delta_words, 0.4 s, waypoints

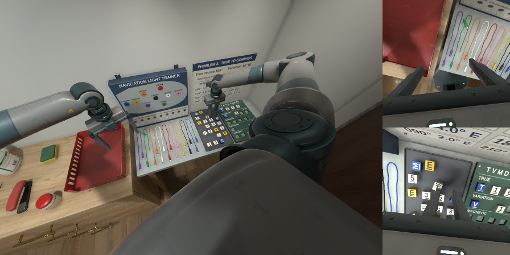R 150 693 621, 0 100 0, 94 0 35, 33. L -326 528 312, 0 100 0, 74 0 67, 128. Base. Camera 750, 0 81 58, 100 0 0

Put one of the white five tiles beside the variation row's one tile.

R left 105 down 3 near 17 ccw 1 L right 0 tipaway 0 B500500500
